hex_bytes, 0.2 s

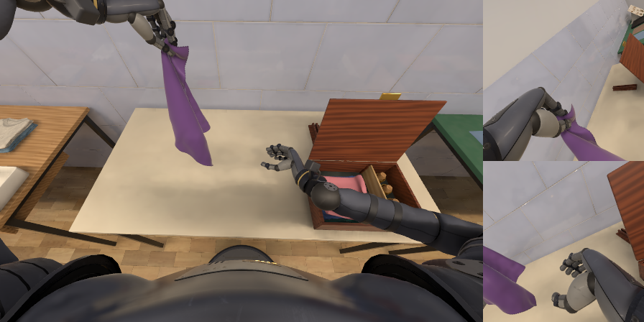R 90 488 329, -84 42 35, 39 0 92, 45, tips 15 17 124, 21 77 125, 4 77 125, -13 78 122, -28 79 110. L -162 192 437, 24 92 31, -64 39 -66, 0, tips 15 -40 125, 20 -50 125, 5 -50 125, -13 -47 122, -27 -49 110. Base. Head 0 57. Camera 709, 0 84 54, 100 0 0

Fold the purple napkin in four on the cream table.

80080080080080080087E80080080080080080080080080080080080080080080081A7F77FE83186491AFFF800800800800800800800800800800800800800800800800800800800800
